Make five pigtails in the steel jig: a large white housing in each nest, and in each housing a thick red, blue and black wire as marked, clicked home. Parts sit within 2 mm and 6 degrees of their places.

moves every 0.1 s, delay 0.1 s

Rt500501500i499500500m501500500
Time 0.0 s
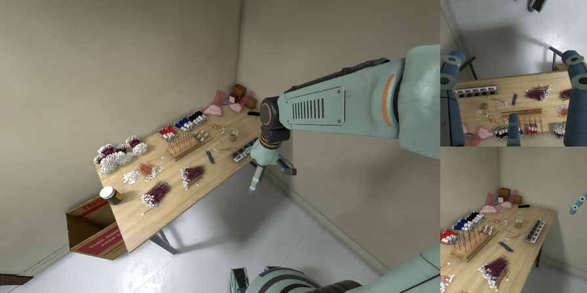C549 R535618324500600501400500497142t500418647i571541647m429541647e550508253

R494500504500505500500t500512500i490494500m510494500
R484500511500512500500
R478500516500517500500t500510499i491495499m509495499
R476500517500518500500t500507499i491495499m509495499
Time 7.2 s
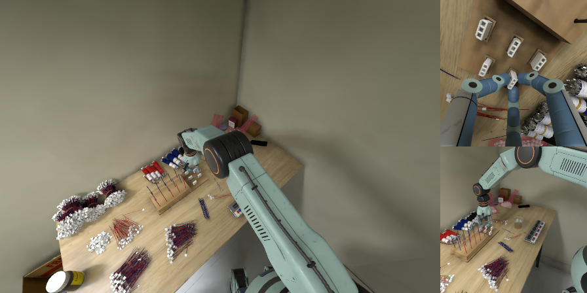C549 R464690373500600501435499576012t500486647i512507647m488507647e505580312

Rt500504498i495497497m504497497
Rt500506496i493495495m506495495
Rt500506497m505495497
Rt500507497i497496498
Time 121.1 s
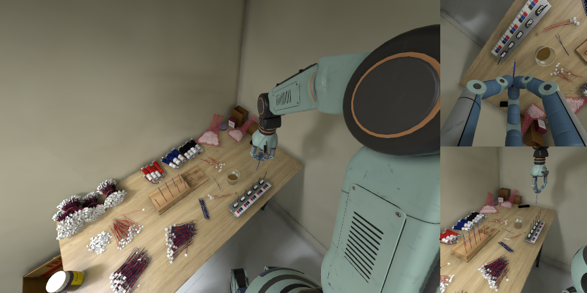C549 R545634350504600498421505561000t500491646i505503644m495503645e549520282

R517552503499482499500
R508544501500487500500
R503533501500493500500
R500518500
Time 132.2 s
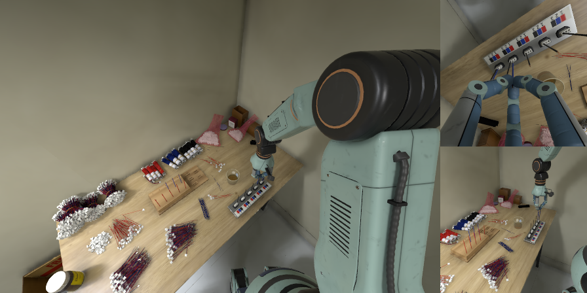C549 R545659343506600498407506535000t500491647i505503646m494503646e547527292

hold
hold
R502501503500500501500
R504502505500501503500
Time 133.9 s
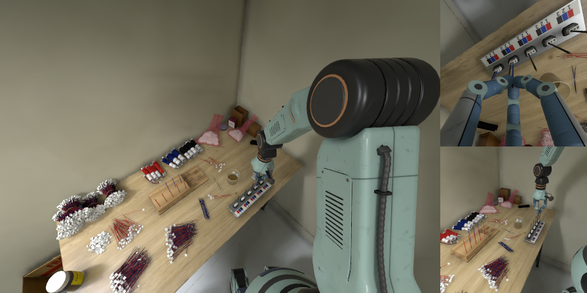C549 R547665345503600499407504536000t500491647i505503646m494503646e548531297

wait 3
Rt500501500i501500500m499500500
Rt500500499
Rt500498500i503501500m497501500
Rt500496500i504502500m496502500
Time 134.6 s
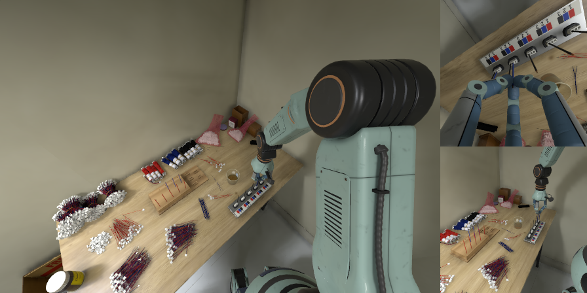C549 R546666345503600499407504535001t500490647i506504646m493504646e548531297

R500499500t500494500i507503500m494503500
R500494500t500496500
R498481500500502500500m497502501
R493470499500506500500
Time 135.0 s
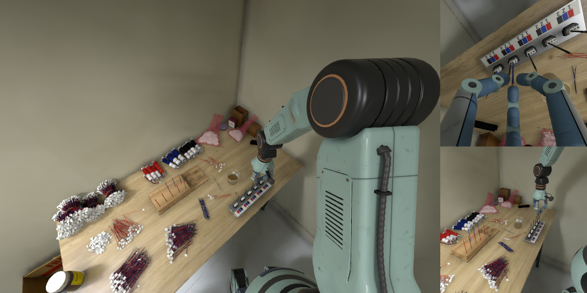C549 R546664345503600499407504536013t500485647i512507646m488506646e548531296

R474473498500514500500i500500501m500501501
R454483498500523500500i499500500
R443492498501528500500
R441498497501530500500
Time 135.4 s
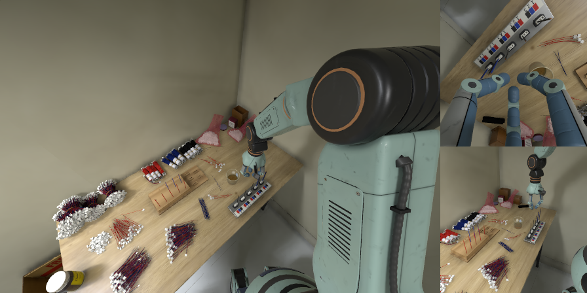C549 R532654344503600499419503559014t500485647i513507647m487507647e544526290

R440501497501533500500
R440501497501534500500
R439501497501536501500
R439500497501536501500
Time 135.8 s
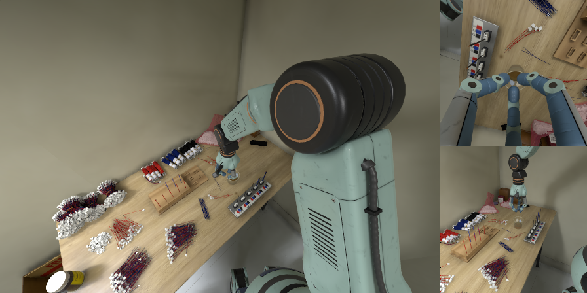C549 R506654343503600499458502591013t500485647i512507646m487507647e532528290

R440501497501536501500
R439501497501536501500
R439501497501536501500
R440502497501535500500
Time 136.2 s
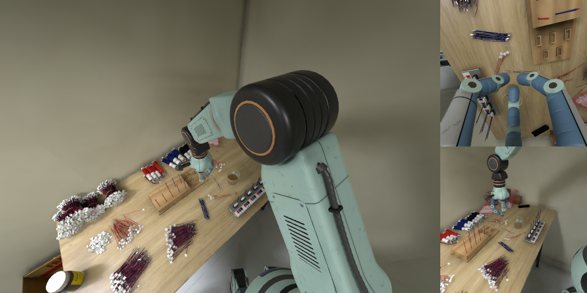C549 R479654341502600499511501599013t500485647i512507646m487507647e520533291

R440503497501534501500
R440504497501532501500
R443505497501529501500
R448507497501525501500
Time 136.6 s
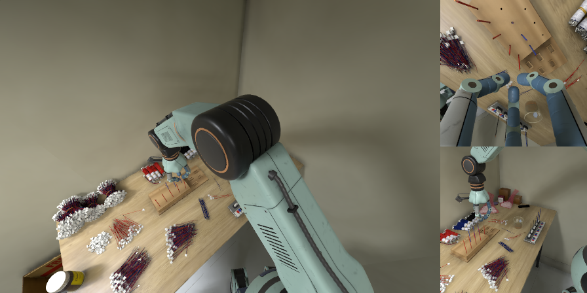C549 R452655340501600499557500582013t500485647i512507646m487507647e506543291

R460509498501519501500
R473510499501513501500
R486507500
R497503500500502501500
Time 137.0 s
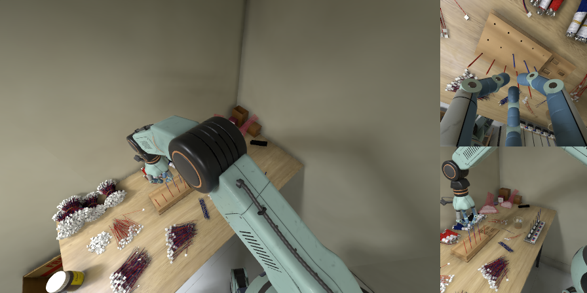C549 R437658339501600500576500565013t500485647i512507646m487507647e495553291

hold
hold
R498506503501499499500
R497513504501499497500
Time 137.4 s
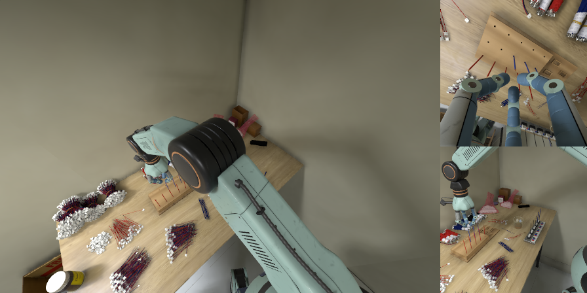C549 R436659340500600500577500564013t500485647i512507646m487507647e495554292

R498520503
R499523501
R501518500
R501511500
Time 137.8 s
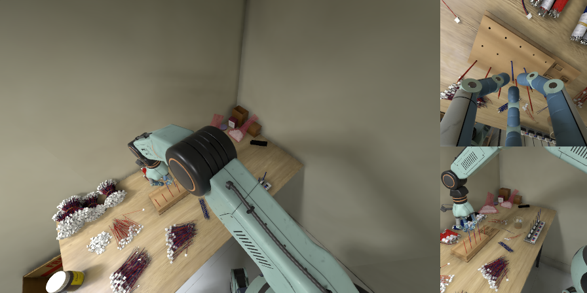C549 R436668341503600500576498565013t500485647i512507646m487507647e492560293

R500505500
R500502500
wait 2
Rt500507500i493496499m507496499
hold
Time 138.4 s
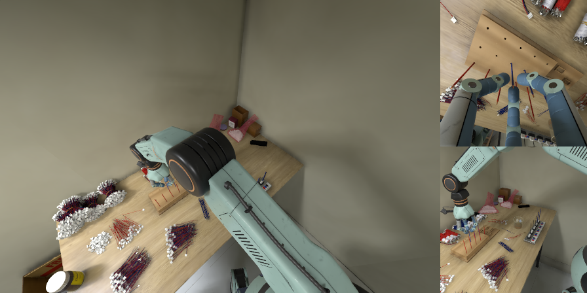C549 R436670341503600501576498565013t500485647i512507646m487507647e491562294

hold
Rm503498499
Rt500502499i497498499m503498498
Rt500503498i496497498m505497497
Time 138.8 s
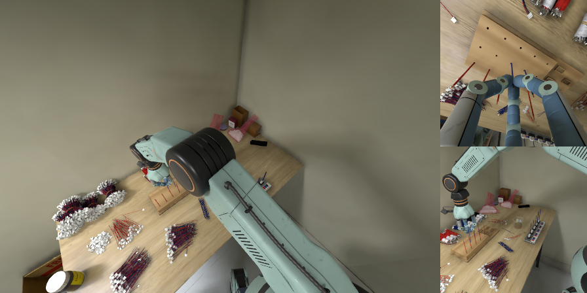C549 R436669341503600501576498565001t500491647i507504646m493504646e491562294

Rt500504498i495497497m506496496
Rt500504498i494496497m507496496
Rt500505498i493496496m508495495
Rt500506498m509495495
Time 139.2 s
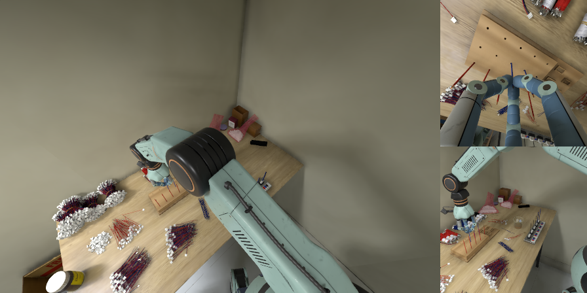C549 R436669341503600501576498565000t500491647i506503646m494503646e491562294

hold
hold
R500487501
R500472501
R501456501
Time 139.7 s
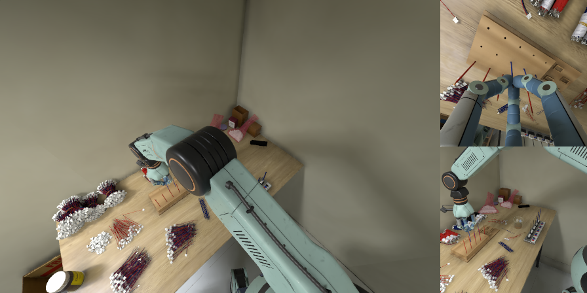C549 R436666341503600501576498565000t500491647i506503646m495503646e492561293

R501445502
R502438503
R503437503
R507436502
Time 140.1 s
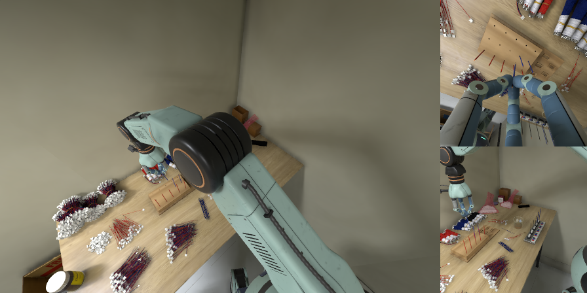C549 R437641342502600501576498565000t500491647i506503646m495503645e497550290

R513441501500498500500
R529455500499489499500
R546473499498479499500
R553487498498470499500
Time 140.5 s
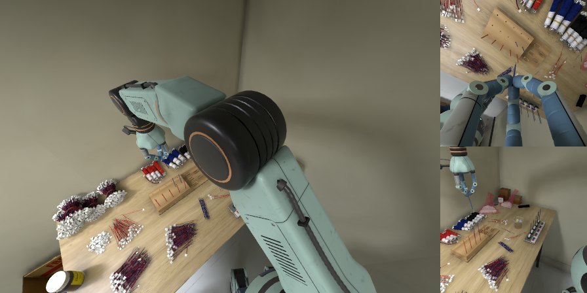C549 R446619342502600501568498573000t500491647i506503646m495503645e505538285

R555496497498464499500
R553500497498461499500
R550501498498461499500
R549501497498461499500
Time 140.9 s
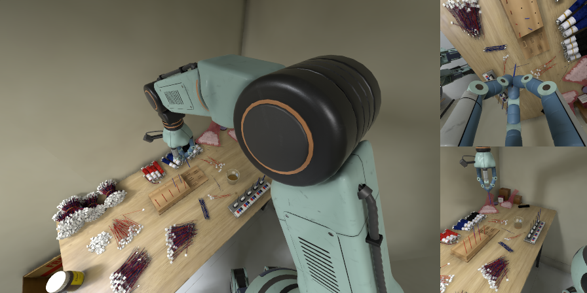C549 R470617341503600500520499598000t500491647i506503646m495503645e520526280

R548500497497462499500
R547500497497462499500
R547500497498461499500
R548500497498461499500
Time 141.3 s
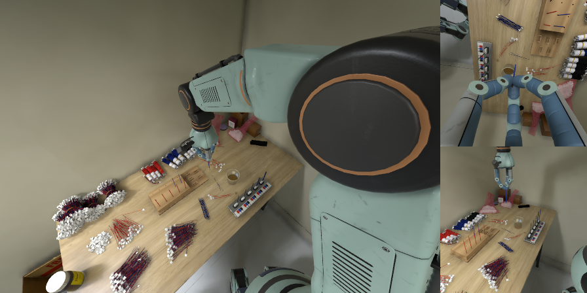C549 R491617339504600499463502593000t500491647i506503646m495503645e531519275

R550500497497461499500
R554500498497461499500
R556504497497463499500
R554517497498471499500
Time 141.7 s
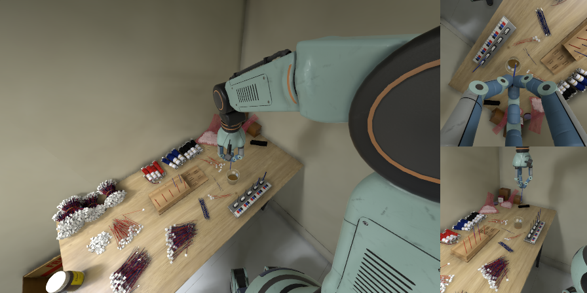C549 R514617338505600499418505556000t500491647i506503646m495503645e541515270

R548533497498481499500
R536548498499490499500
R524557500
R513559500
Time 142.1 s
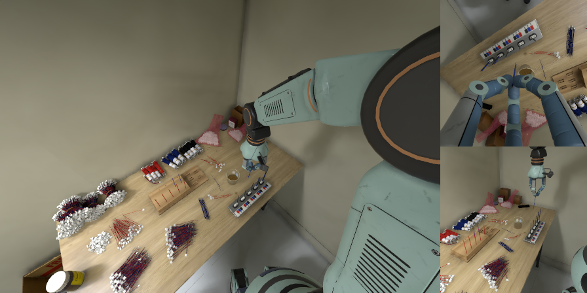C549 R533634337506600498406506534000t500491647i506503646m495503645e545515272

R507557499
R503546500
R500535500
R499518500
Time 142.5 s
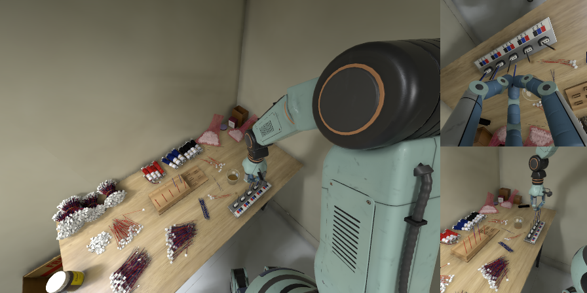C549 R536656336506600498406507534000t500491647i506503646m495503645e543523286

hold
R500500500
hold
R500501500
R502502501498501497500
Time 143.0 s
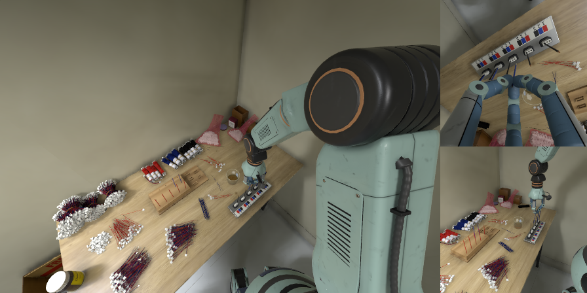C549 R536659337507600498406507534000t500491647i506503646m495503645e543525289

R504504502497501495500
R503506502498501496500
R502506501
R501507500
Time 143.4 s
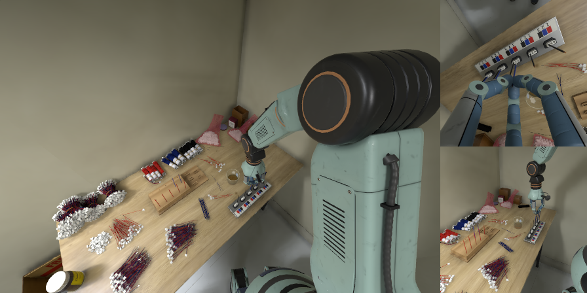C549 R537660337511599495407512535000t500491647i506503646m495503645e542527292

R500507500
hold
R500501501
hold
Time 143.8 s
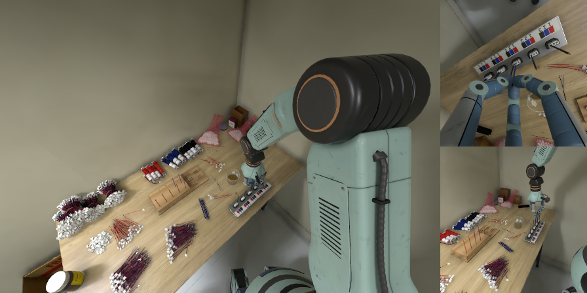C549 R537663337512599495407513535000t500491647i506503646m495503645e541529293

hold
R500503500
R500505500
R500507500
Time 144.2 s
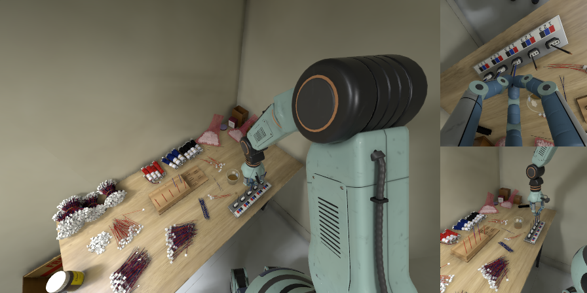C549 R537664337512599495407513535000t500491647i506503646m495503645e541529294

R500507500
hold
hold
hold
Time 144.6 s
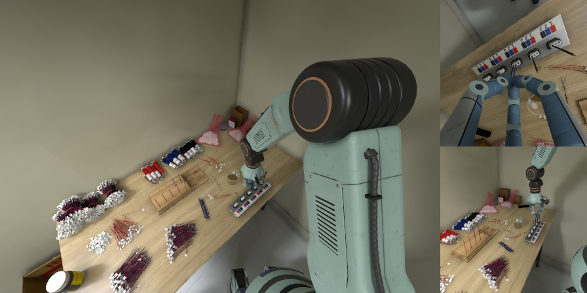C549 R537666337512599495407513535000t500491647i506503646m495503645e541531295

Rt500501499i499500500m499500500
R500501500t500500499i501500500
Rt500499500i502500500m498500500
Rt500497500i504501500m497501500
R500499500t500495500i505502500m495502500
R500494500t500494499i505503500m494504500
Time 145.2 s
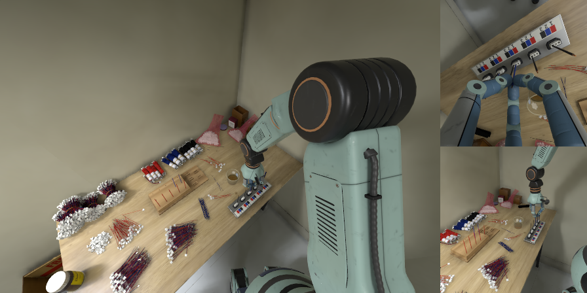C549 R537666337512599495407513535004t500489647i509504646m492504645e541531295

R498480500500503500500t500497500m496503501
R492469500501508500500t500499500i502502501
R473473501503518500500t500501500
R452483503503528500500
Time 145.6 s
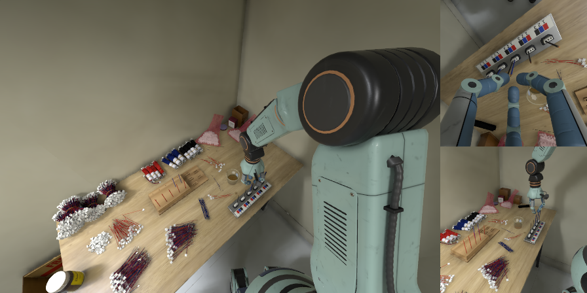C549 R534656338511599496411512544014t500484647i513506646m487507646e541526290

R442493505503534500500
R440499506504537501500
R443501505504537501500
R446500504504537501500
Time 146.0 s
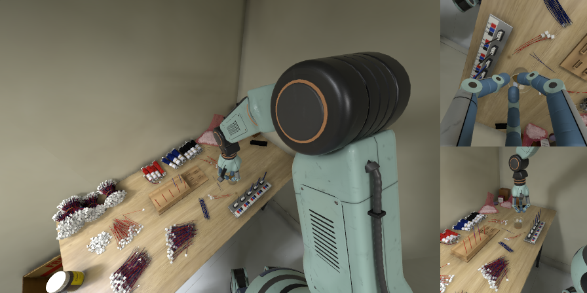C549 R509653340509600496445508583014t500485647i513507647m487507646e532527289

R446500504504537502500
R447501504504537502500
R447501505503537502500
R446501505503538502500
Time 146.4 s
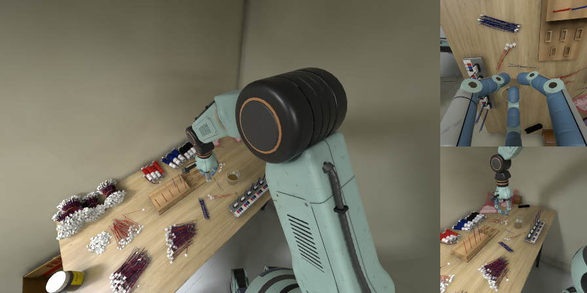C549 R485653341505600498498502600014t500485647i513507647m487507646e522532291

R444502505503538502500
R443503505502537502500
R444505505502534502500
R447507504502531502500
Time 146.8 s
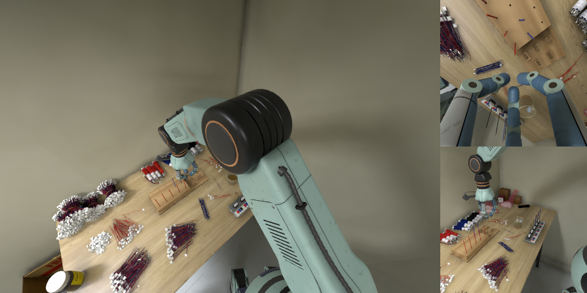C549 R460654344502600499552500585014t500485647i513507647m487507646e510541292

R458509503502524502500
R471511503501516502500
R486508502500508502500
hold
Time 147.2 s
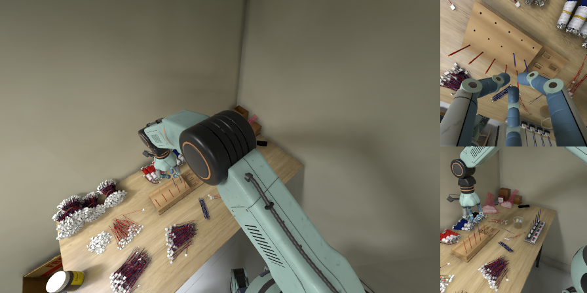C549 R444658345500600500576500565014t500485647i513507647m487507646e500552294

hold
R500499500501500500500
R500500500
hold
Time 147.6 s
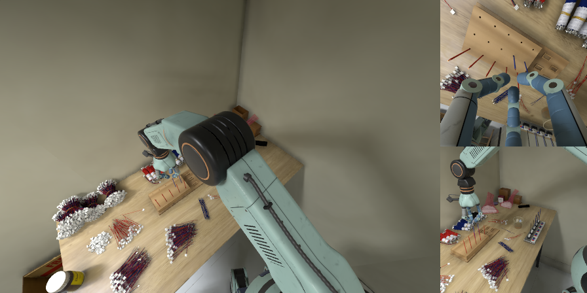C549 R444658345500600500577500564014t500485647i513507647m487507646e499552294

hold
hold
R498506502500500498500
R495513504500499497500
R496521503
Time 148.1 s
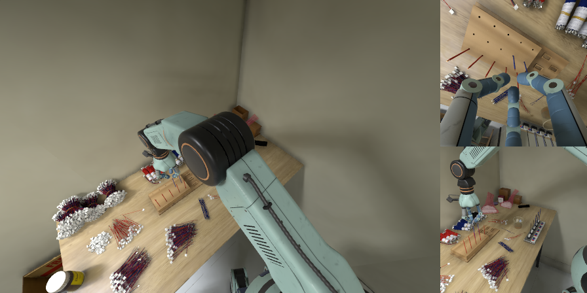C549 R443659346501600500577499564014t500485647i513507647m487507646e498554294

R499525501500500499500
R501520500
R501511500
R501505500
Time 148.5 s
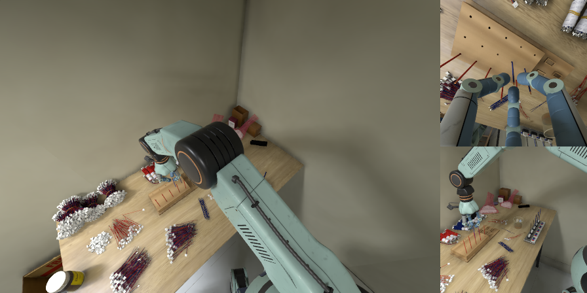C549 R443668346503600500577498564014t500485647i513507647m487507646e495560296

hold
hold
Rt500507500i492496499m508496499
hold
Rm506496499
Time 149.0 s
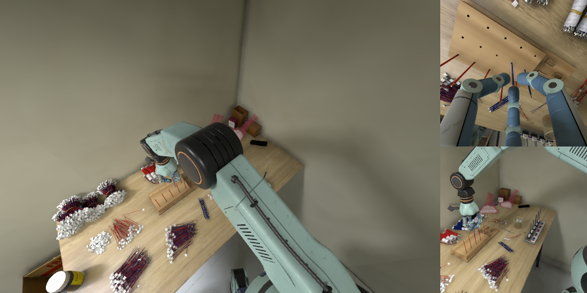C549 R443670346503600500577498564011t500487647i512506647m488507646e495561297

hold
Rt500502499i497498498m503498499
Rt500503498i495498497m505497498
Rt500504498i494497496m506496497
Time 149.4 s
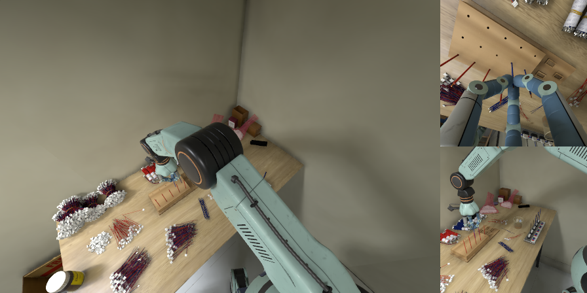C549 R443669346503600500577498564001t500491647i507504646m493504646e495561297

Rt500504497i493497495m507496496
Rt500505497i493496495m507496495
Rt500506497i493496495m508496494
hold
